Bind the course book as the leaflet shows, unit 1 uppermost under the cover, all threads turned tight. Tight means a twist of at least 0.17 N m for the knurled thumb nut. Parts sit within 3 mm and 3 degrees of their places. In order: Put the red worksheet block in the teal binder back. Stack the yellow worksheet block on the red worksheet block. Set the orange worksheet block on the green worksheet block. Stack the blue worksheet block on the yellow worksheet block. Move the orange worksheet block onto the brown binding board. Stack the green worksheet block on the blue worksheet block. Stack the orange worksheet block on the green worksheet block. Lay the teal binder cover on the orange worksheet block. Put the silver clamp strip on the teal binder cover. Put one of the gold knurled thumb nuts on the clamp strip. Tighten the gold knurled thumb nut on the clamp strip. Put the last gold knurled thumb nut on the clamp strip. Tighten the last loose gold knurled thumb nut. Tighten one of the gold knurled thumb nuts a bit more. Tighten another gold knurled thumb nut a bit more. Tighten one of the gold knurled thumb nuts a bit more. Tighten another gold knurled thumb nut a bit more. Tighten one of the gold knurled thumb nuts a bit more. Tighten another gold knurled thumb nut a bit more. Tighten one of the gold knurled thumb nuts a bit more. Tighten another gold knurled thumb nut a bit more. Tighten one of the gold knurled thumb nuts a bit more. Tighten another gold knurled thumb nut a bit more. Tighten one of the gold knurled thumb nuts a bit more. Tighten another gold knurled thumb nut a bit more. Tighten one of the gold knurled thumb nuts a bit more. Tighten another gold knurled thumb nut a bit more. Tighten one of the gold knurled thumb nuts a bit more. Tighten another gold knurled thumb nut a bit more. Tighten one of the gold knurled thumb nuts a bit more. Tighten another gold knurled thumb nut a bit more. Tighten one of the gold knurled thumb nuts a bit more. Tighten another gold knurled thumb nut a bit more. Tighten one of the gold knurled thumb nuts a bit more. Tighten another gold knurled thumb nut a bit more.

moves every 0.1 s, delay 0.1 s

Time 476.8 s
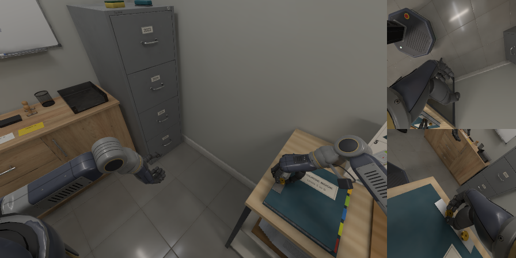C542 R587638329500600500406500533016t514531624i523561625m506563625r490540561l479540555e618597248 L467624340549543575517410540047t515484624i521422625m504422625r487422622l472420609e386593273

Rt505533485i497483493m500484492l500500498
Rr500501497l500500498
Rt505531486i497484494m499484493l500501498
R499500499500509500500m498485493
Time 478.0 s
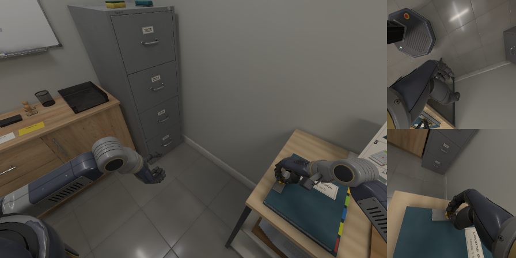C541 R586637329500600500466500594005t507538621i523554623m505562624r490543556l478542551e618604233 L467624340550543575517410540047t515484624i521422625m504422625r487422622l472420609e386593273

Rt510519492m500488495
Rt510519493
Rt510516494i499496498m500490496r500500501l500500501
Rt509506499i500503500m500496498r500499502l501499503
Rt508494502i501510502m501502500r500499505l501498507
R504504499t507489503i501512503m500505501r500498505l500498505
Rt506487503i500511502l500499503
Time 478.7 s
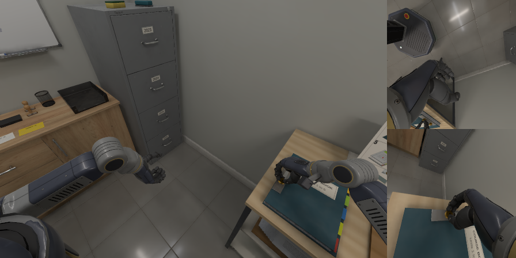C542 R587637329500600500468500595007t510537622i523558623m506562624r490542559l479540554e617604232 L467624340550543575517410540047t515484624i521422625m504422625r487422622l472420609e386593273

Rt505486503i500505501m500503501r500500502l500500502
Rt506484503i500501500r500500502
Rt506483503i500499500r500500502
R500503497t506483504r500500502l501500501
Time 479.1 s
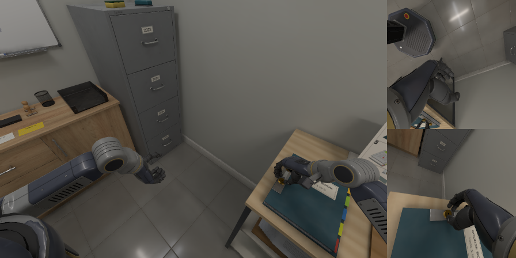C542 R587637329500600500468500595024t515529624i524568626m506567625r490541563l478539558e617604232 L467624340549543575517410540047t515484624i521422625m504422625r487422622l472420609e386593273

R501494499t500498501r500500502
R504490504500495500500t497506500l500500501
R511490511500486500500t497508499r500499501
R519493519500478500500r500499501
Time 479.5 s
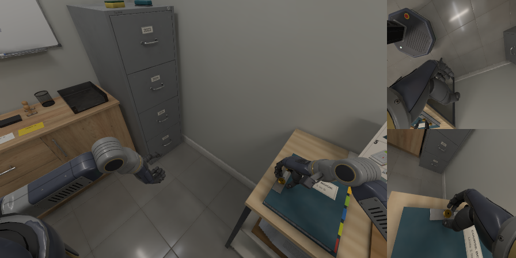C542 R588635330500600500463500593029t516523625i524567626m506567625r490541565l479539559e619601235 L467624340549543575517410540047t515484624i521422625m504422625r487422622l472420609e386593273

R526497526500471500500
R526499527500470500500
R520499521501476500500
R512499512501485500500
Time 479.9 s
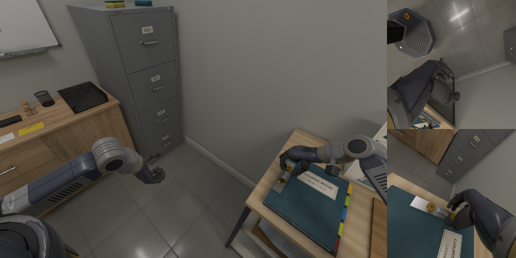C542 R598634341499600499429500570025t515526625i524567626m506567625r490540566l478539560e619594251 L466624340549543575517410540047t515484624i521422625m504422625r487422622l472420609e386593272

R505499504
hold
hold
hold
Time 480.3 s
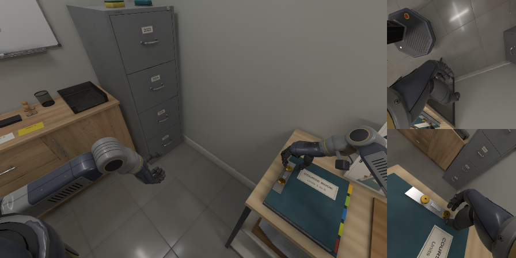C542 R601634343499600499423500564025t515526625i524567626m506567625r490540566l478539560e619593253 L466624340549543575517410540047t515484624i521422625m504422625r487422622l472420609e386593272

R500505499500494500500
R500509499500489499500
R499510500500492500500
R499508499501497500500e500499503
